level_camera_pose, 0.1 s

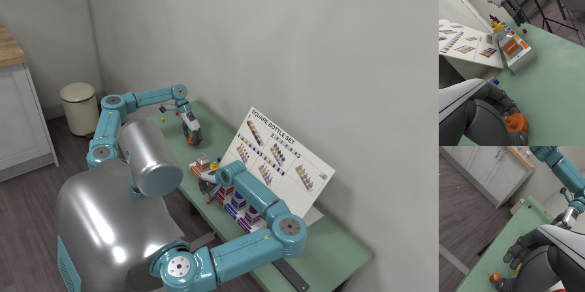R 22 1039 908, 0 100 0, -59 0 81, 25, tips 15 27 124, 24 67 125, 6 66 125. L -61 1072 1247, 0 100 0, -72 0 69, 25, tips 16 -28 124, 24 -68 125, 6 -68 125. Base. Camera 1092, 4 66 75, 100 -6 0
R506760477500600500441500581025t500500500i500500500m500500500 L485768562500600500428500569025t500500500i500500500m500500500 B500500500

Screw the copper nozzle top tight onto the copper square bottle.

L485762561500600500423500564010t502475491i498514496m500514495
